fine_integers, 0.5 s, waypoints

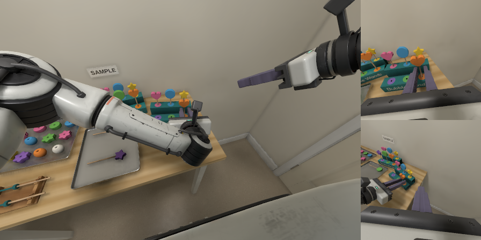R 429 -293 239, 71 28 -65, 37 -93 0, 0. L 509 -134 82, 90 -17 -41, -19 -98 0, 20. Base. Camera 146 -20 445, 65 -17 -74, -25 -97 0
42852,-29333,23858,-26698,-5116,-12361,0,50874,-13405,8184,25387,-2432,16511,2011,0,0,0

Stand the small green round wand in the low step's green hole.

42838,-29320,23844,-26698,-5117,-12362,42,47674,-11164,9954,26158,-3312,16184,2011,-1,-5,-3
